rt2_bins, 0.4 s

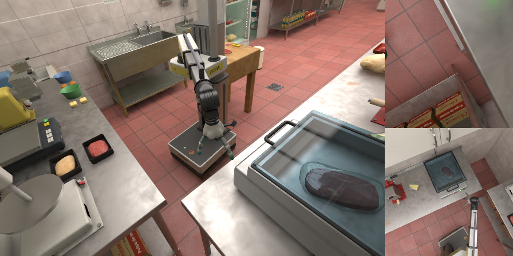R 494 634 74, 1 13 -99, 91 40 6, 142, tips 0 -82 147, 79 45 143, -71 41 147. Camera 919 1008 704, -47 -59 -66, -71 70 -11

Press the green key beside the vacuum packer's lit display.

0 127 110 128 128 128 128 0 128 128 128 127 128 129 128 128 128
